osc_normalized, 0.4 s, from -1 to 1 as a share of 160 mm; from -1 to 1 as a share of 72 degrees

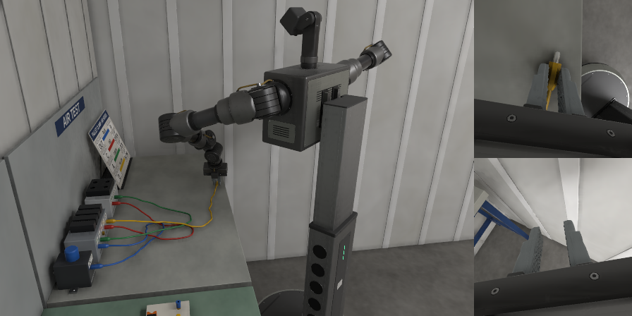R 392 -532 1167, 76 -5 -64, -7 -100 0, 28. L 466 78 917, 23 -32 -92, -82 -58 -1, 13. Base. Camera -650 1263 1710, 59 -71 -38, -77 -64 0

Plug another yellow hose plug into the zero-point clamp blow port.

[0.000, 0.000, 0.000, 0.000, 0.000, 0.000, 0.49, 0.084, 0.176, 0.229, -0.001, -0.001, 0.182, 1.00, 0.000, 0.000, 0.000]
